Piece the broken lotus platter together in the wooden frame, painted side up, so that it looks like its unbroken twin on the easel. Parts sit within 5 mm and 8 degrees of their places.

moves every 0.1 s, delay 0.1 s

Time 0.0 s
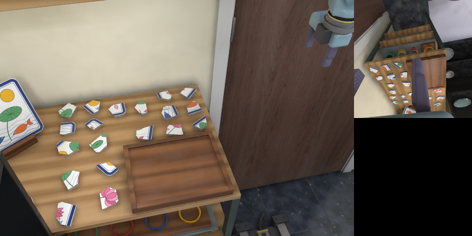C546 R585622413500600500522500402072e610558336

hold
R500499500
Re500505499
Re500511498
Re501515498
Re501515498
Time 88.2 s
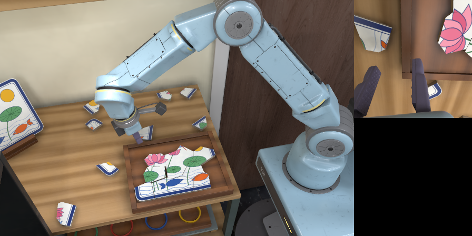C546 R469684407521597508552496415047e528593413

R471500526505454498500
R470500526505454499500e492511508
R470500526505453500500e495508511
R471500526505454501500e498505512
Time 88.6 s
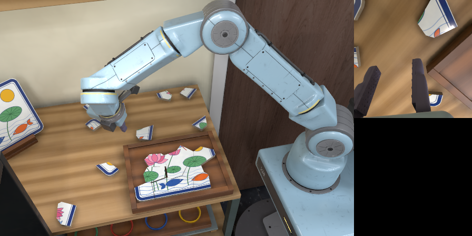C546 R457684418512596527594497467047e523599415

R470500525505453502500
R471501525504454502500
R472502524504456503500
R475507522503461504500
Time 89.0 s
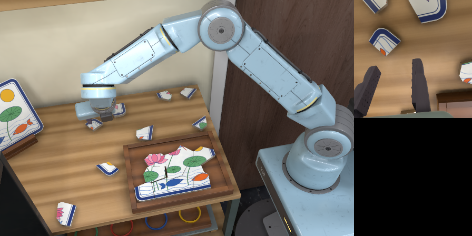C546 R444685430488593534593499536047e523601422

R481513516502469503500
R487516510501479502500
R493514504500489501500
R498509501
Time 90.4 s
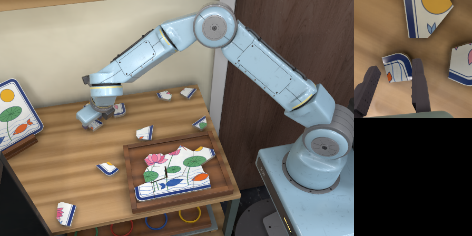C546 R435695438468591526565501576047e521608432

R500501500500499500488
hold
hold
hold
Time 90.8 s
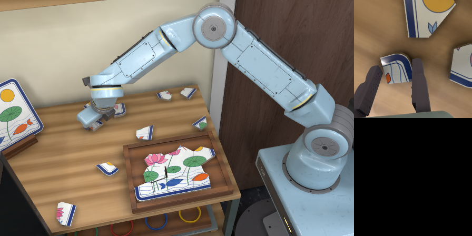C546 R435696438468591526564501576039e521608432

R500499500
R500493500
R501485500500501500496
R504476498500503500500e508489500
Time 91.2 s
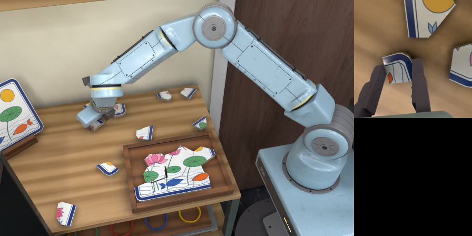C546 R435695438468591526564501577038e521607432

R509473493500507500500
R521479485500515500500
R533487476500524500500
R544494469500531499500
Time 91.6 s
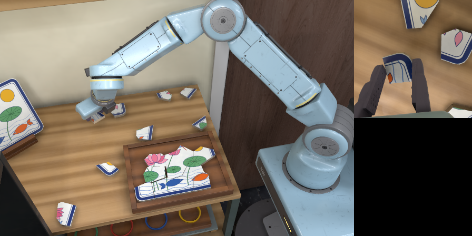C546 R439685435471591530573501568038e526600429

R550498465500536499500
R553500463500538500500
R554501463500539500500
R553501464500539499500
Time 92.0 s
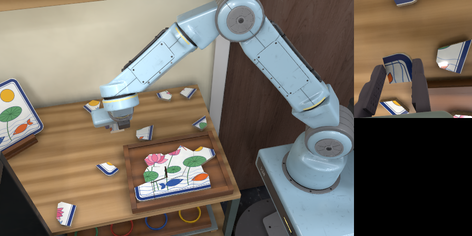C546 R460683420489591540597501523038e531590414

R554500463500539499500e510490481
R553500462500538499500e511490485
R553500462500539499500e511490486
R554501462499539499500
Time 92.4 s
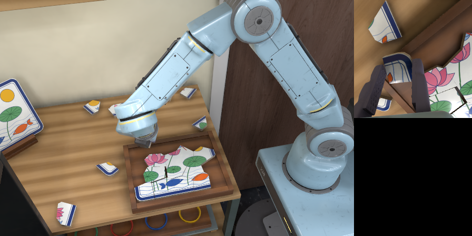C546 R483683404513591539594501467038e536585405

R554501462499539500500
R553500462500539500500
R553501462500539499500
R550503465499536499500
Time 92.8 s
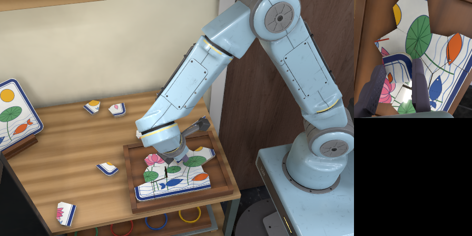C546 R506683387532592525560501420038e543580400

R544505469499532500500
R532507477499523500500
R519507486499514499500
R508504493499507499500
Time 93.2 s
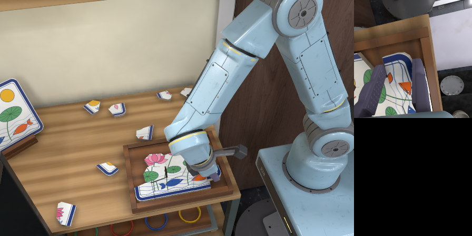C546 R525685374539592508518500402038e549576397

R502501498500502500500
hold
hold
R500501500
R500503500
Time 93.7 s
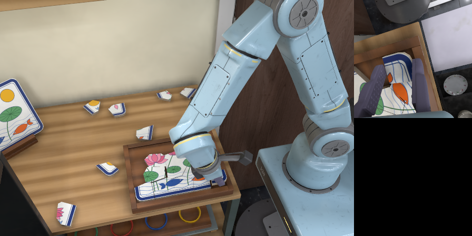C546 R527686373540591505512500401038e549576397

R500505501
R499505501
R499503500
R498502499
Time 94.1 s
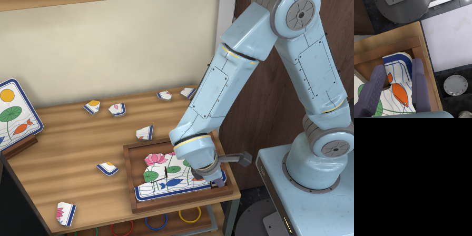C546 R527688373540591505512500401038e548577397

R498502499
R499503500
R500504500
R500504500
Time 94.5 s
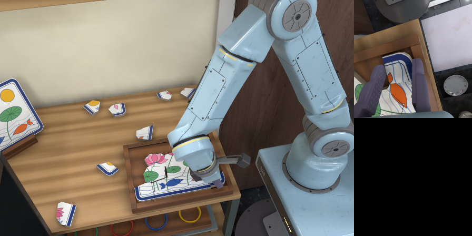C546 R526689373540591505512500401038e547577396

hold
R500501500
hold
hold
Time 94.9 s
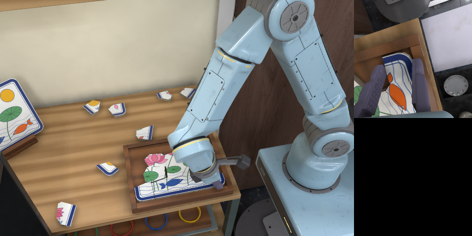C546 R526690372540591505512500401038e546578396

R500500500499500499510
R500500500499500499504
R500501500500500500500
hold
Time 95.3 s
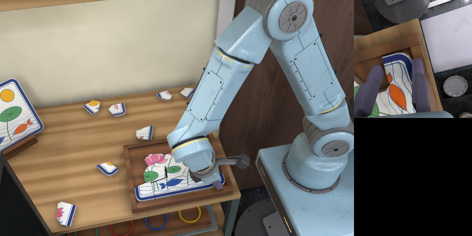C546 R526690372541591504512499401042e546578397

R500499500
R500496500
R497492502500502500515
R492489506500507499500
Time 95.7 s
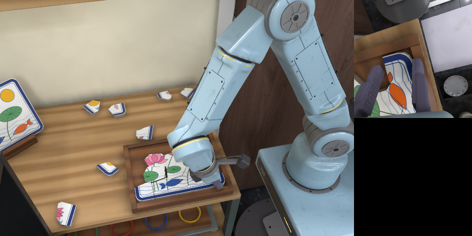C546 R526689373541591505512500401042e546578396

R481488515500515498500
R469490525500524496500
R460493533499531495500
R454497537498536494500
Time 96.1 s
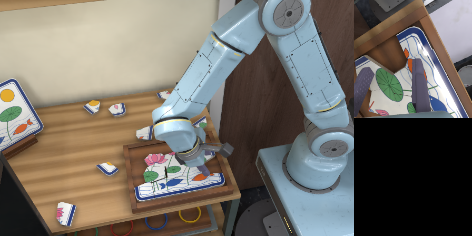C546 R516685381544589492484500401057e546578401

R452500539497538494500e478519533
R451501539497539495500e479520534
R451500540497540496500
R451500539496539496500
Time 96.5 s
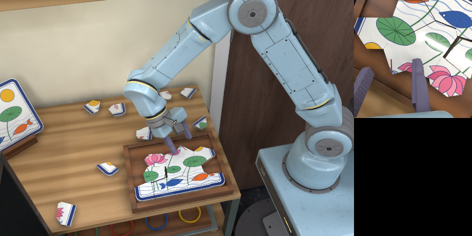C546 R495684398539585464432500427057e537586415

R452502539495538497500
R453503538494537498500
R458507533495533499500
R468513525496525500500
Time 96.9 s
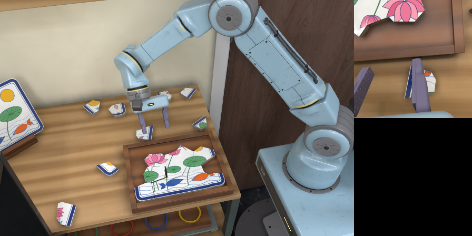C546 R474685415515580441403500475057e530595427

R479516516497517500500
R490515507499509500500
R496510501
hold
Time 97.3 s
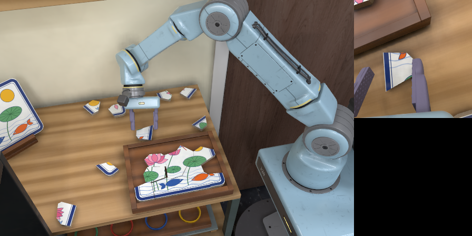C546 R466691421502577437400500497057e526601433

R500502500
hold
hold
R501504499
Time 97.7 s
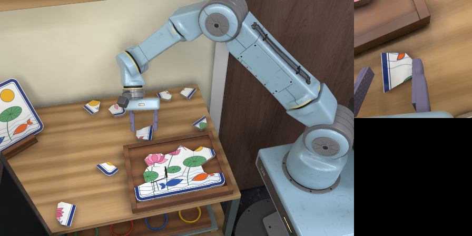C546 R466692422502578437400500497057e526602433

R501508499500500501500
R500509499
R499507500
hold
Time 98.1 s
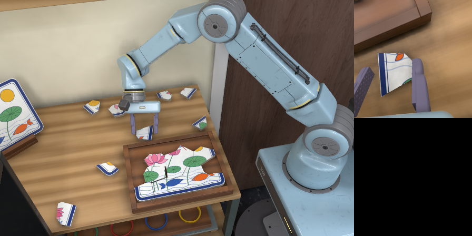C546 R466695421501578437400499497057e525603433

R500501500500500500488
hold
hold
hold
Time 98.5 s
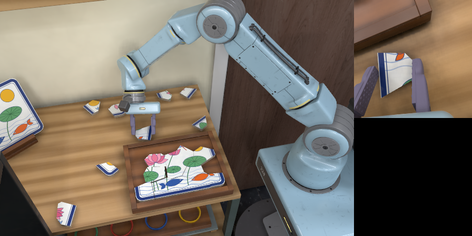C546 R466695421501578437400499497049e525604433

R500499500
R500493500500500500495
R501486500
R503479498
R506476495500499500500
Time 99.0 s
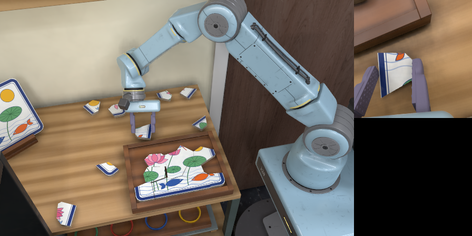C546 R466692421501578437400499497048e526602433

R516479489500497500500
R527485482500495499500
R538491474500494499500
R545497469500493500500
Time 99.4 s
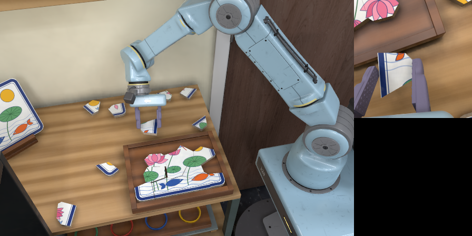C546 R473684416504578437400499493048e532594429

R549500467499492500500
R550500467500492499500
R549500467500492499500
R549500467500492500500e523483487
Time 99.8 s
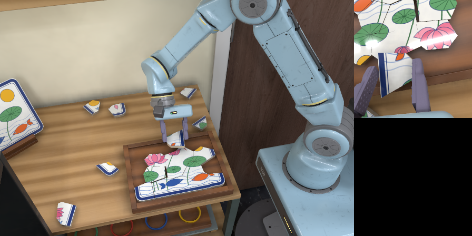C546 R494683402511578438402499482048e542583422

R545503469500493500500
R540505473500494499500
R527506481500496499500
R516506490500497500500
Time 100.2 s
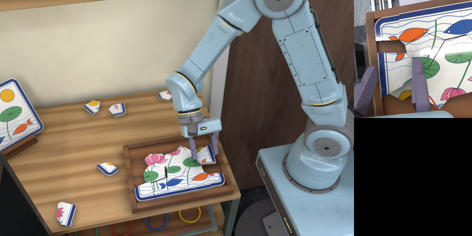C546 R513684388517578439404499472048e550577416

R508504495
hold
hold
hold
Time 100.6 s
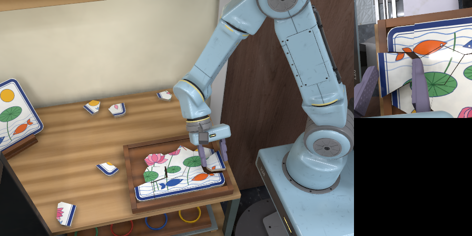C546 R518686385519578440405499469048e551577415

hold
R499502501500501499500
R499503500
R499504500
R500505500
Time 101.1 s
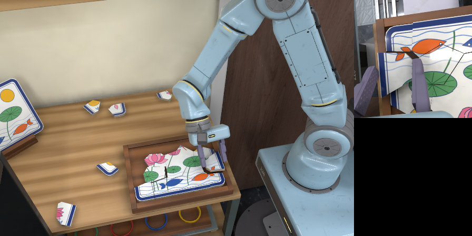C546 R517687386519578440405500470048e550577415

R497504499
R494502497
hold
R498501500499500501500
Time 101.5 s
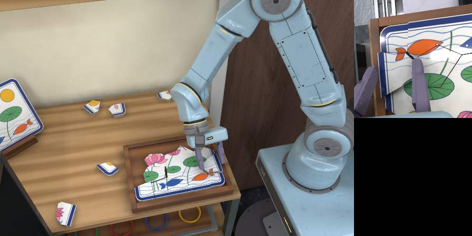C546 R516688385519578440405500470048e548578415

R500501500498500505500
R500501500498500508500
R501500500498500506500
hold
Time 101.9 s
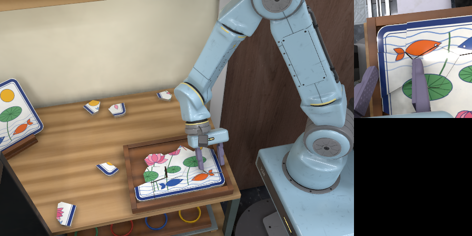C546 R516689385513577438405492470048e549578417

hold
hold
R500500500500500500510
R500500500500500500504
hold
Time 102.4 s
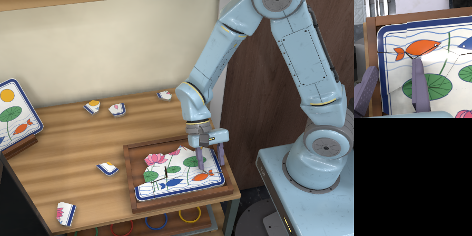C546 R516689385512577437405491470049e549578417

hold
hold
hold
R500499500
R499496500
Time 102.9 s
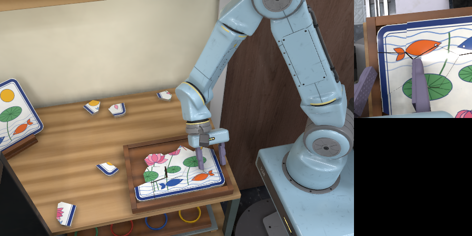C546 R516689385512577437405491470052e549578417

R495494499500503500511
R489492497501507500500
R478492494502515500500
R464492490504525499500
